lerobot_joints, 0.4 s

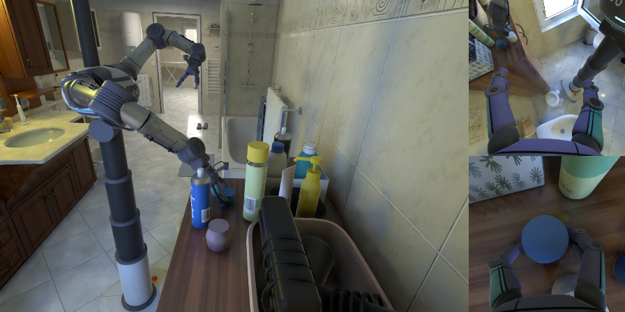R joints 100 51 40 79 59 25 -19, 463 -350 25, 60 -13 -79, -21 -98 0, 43, tips 0 -29 96, 8 24 97, -8 25 97. L joints 147 33 30 99 8 -66 -24, 305 82 276, -22 -72 -65, -85 47 -23, 83, tips 0 50 96, 8 -49 97, -8 -49 97. Torso joints 659. Camera 436 -962 441, 6 90 -42, 100 -5 4
{"right_j1.pos": 100.2, "right_j2.pos": 51.0, "right_j3.pos": 39.9, "right_j4.pos": 78.8, "right_j5.pos": 59.4, "right_j6.pos": 24.8, "right_j7.pos": -19.1, "right_grip.pos": 51, "right_thumb_x.pos": 0.0, "right_thumb_y.pos": -29.2, "right_thumb_z.pos": 96.0, "right_index_x.pos": 7.6, "right_index_y.pos": 24.5, "right_index_z.pos": 96.6, "right_middle_x.pos": -7.6, "right_middle_y.pos": 25.4, "right_middle_z.pos": 97.0, "left_j1.pos": 147.1, "left_j2.pos": 33.0, "left_j3.pos": 30.2, "left_j4.pos": 98.8, "left_j5.pos": 7.8, "left_j6.pos": -65.9, "left_j7.pos": -24.3, "left_grip.pos": 100, "left_thumb_x.pos": 0.0, "left_thumb_y.pos": 50.0, "left_thumb_z.pos": 96.0, "left_index_x.pos": 7.6, "left_index_y.pos": -49.4, "left_index_z.pos": 96.7, "left_middle_x.pos": -7.6, "left_middle_y.pos": -49.4, "left_middle_z.pos": 96.7, "t1.pos": 659.1}

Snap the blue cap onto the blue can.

{"right_j1.pos": 113.8, "right_j2.pos": 57.4, "right_j3.pos": 40.2, "right_j4.pos": 88.9, "right_j5.pos": 65.6, "right_j6.pos": 38.3, "right_j7.pos": -23.4, "right_grip.pos": 32, "right_thumb_x.pos": 0.0, "right_thumb_y.pos": -14.1, "right_thumb_z.pos": 93.2, "right_index_x.pos": 7.6, "right_index_y.pos": 10.4, "right_index_z.pos": 94.6, "right_middle_x.pos": -7.6, "right_middle_y.pos": 12.4, "right_middle_z.pos": 94.0, "left_j1.pos": 147.2, "left_j2.pos": 33.0, "left_j3.pos": 30.2, "left_j4.pos": 98.7, "left_j5.pos": 7.8, "left_j6.pos": -66.0, "left_j7.pos": -24.3, "left_grip.pos": 100, "left_thumb_x.pos": 0.0, "left_thumb_y.pos": 50.0, "left_thumb_z.pos": 96.0, "left_index_x.pos": 7.6, "left_index_y.pos": -49.4, "left_index_z.pos": 96.7, "left_middle_x.pos": -7.6, "left_middle_y.pos": -49.4, "left_middle_z.pos": 96.7, "t1.pos": 658.5}
